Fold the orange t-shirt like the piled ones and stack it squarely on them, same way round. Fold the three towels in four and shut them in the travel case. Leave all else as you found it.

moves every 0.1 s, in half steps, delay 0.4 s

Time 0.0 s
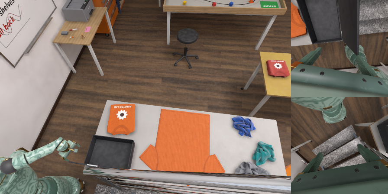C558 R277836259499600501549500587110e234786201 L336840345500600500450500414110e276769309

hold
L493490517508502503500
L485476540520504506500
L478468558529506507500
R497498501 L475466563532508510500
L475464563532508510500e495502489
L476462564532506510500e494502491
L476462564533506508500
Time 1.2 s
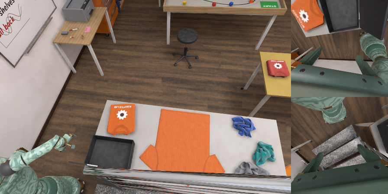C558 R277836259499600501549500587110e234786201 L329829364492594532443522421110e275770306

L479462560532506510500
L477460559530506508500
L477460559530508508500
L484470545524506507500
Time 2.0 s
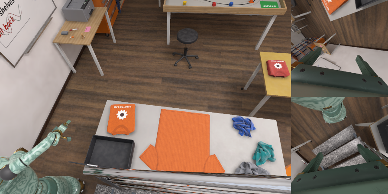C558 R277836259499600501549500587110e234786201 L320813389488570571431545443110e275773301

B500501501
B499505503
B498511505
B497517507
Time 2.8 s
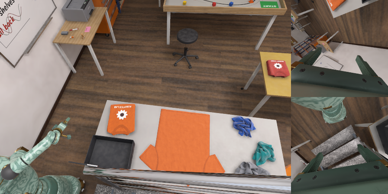C558 R278836263499600501548500588110e235786203 L320812394487567573431547444110e276775302

B493540519
B492543521
B492546522
B492549523
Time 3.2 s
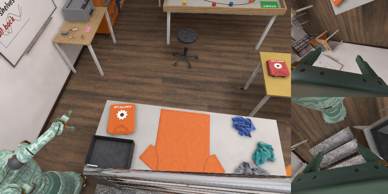C558 R284836278499600501545500589110e243786215 L320813411484567572434547442110e280775316

B492551524
B491551524
B491552524
L497498501 B491552524
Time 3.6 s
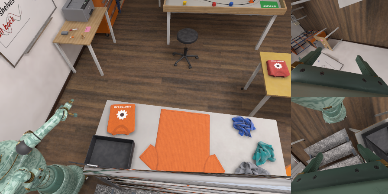C558 R291836301499600501539500592110e253786235 L319812436479567571437547438110e285774338

B491551524
B492549524
B492547522
B492545521
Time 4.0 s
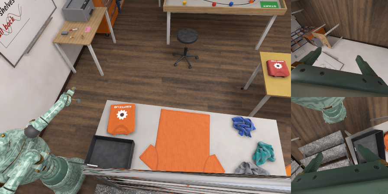C558 R297836329499600500532500595110e264786260 L316813465474567570442547433110e289774365

B493542519
B494538518
B495533516
B495529514
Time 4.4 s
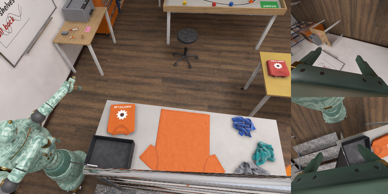C558 R302836355499600500526500597110e274786285 L311813493470567568447547430110e291774391

B496524511
B497519509
B498513507
B499508504
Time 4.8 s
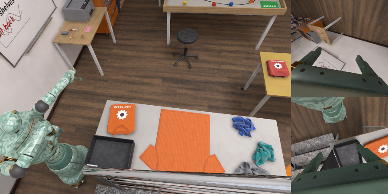C558 R304836376499600500521500598110e280786305 L306813514466567566450547427110e291774412

hold
B500503500
B500507500
B500512500
